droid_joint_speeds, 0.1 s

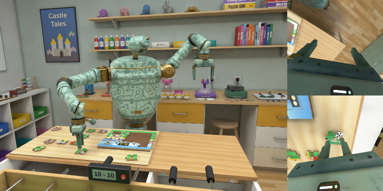R joints 94 52 -100 80 -117 86 -80, 561 -363 54, 0 1 -100, 99 -12 0, 34. L joints 25 138 -9 117 163 -91 39, 354 415 359, 0 0 -100, 0 100 0, 110. Torso joints 245. Base. Camera 1690 -174 555, -97 14 -21, 15 99 -2

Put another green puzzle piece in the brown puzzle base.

[0.00, 0.00, 0.00, 0.00, 0.00, 0.00, 0.00, 0.69, 0.00, 0.00, 0.00, 0.00, 0.00, 0.00, 0.00, 0.00, 0.000, 0.000, 0.000, 0.00]
